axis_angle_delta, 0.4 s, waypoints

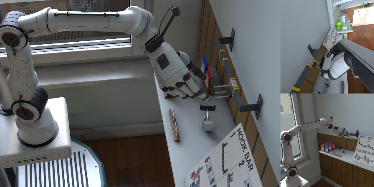R 647 -297 1092, 72 -8 -69, -12 -99 -1, 43, tips 21 22 177, 21 110 178, 9 62 105, -14 57 93, -31 56 83. Base. Camera 275 -1226 2085, 12 68 -72, 98 -19 -1

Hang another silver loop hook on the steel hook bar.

position: -1.5 0.1 0.1; rotation: -0.94 -0.02 0.33 0.8; gripper: 4.3; thumb: -0.1 0.0 0.0; index: 0.0 -0.1 0.0; middle: 0.0 0.0 0.0; ring: 0.0 0.0 0.1; little: 0.1 -0.1 0.2
base: 0.0 0.0 0.0
